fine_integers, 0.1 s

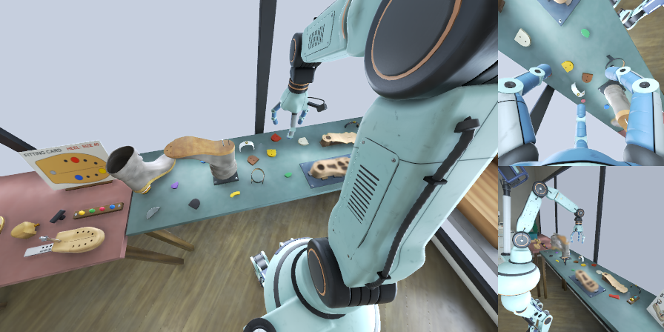R 417 -132 275, -2 1 -100, -10 99 1, 88, tips 0 -57 147, 43 25 147, -43 25 147. Base. Camera 37 183 717, 51 -21 -84, -38 -93 0
41686,-13165,27514,1630,-31173,-126,8796,0,-5734,14650,4263,2478,14660,-4261,2478,14660,0,0,0

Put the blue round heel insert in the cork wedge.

45681,-8957,24414,2178,-31175,-243,6874,0,-4834,14650,3263,1878,13860,-3261,1878,13860,-2,3,0
